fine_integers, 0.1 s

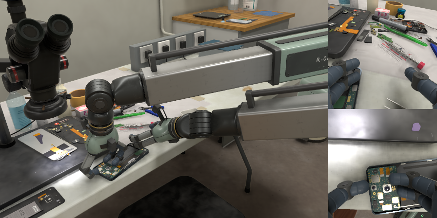R 761 -227 8, 8 -19 -98, -79 -61 5, 32, tips 0 -27 131, 12 16 128, -12 28 131. L 631 -341 31, 53 -72 -46, -78 -62 8, 69, tips 0 44 144, 12 -43 145, -12 -42 145. Camera 711 415 509, -17 -87 -46, -98 21 -3
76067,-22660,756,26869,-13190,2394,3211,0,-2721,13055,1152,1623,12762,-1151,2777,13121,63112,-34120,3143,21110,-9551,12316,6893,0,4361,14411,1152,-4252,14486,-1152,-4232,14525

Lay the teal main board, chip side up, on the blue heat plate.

76052,-22681,711,26867,-13217,2387,1711,0,-1901,12643,1152,1672,12761,-1152,1887,12729,63197,-34125,3085,21111,-9516,12291,7247,0,4365,14407,1152,-4281,14488,-1151,-4905,14598
